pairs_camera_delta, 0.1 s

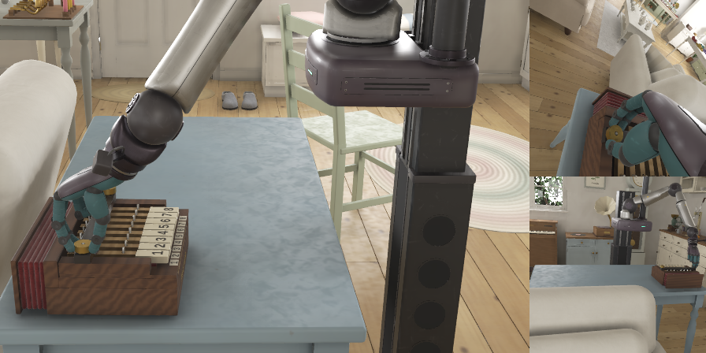R -272 100 1188, -4 93 35, -95 -14 27, 19, tips 15 29 124, 24 62 125, 6 64 125, -10 43 56, -22 42 51. Base. Camera 1431, 2 -93 -36

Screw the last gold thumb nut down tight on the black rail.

position x=+1 y=-1 z=+1 rotation rx=-0.6 ry=+34.4 rz=+12.7 grip=-15 thumb thumb_x=+1 thumb_y=+21 thumb_z=-7 index index_x=-2 index_y=-6 index_z=-2 middle middle_x=+0 middle_y=-9 middle_z=-4 ring ring_x=+0 ring_y=+0 ring_z=+0 little little_x=+0 little_y=+0 little_z=+0 | base forward=+0 left=+0 turn_left=+0.0
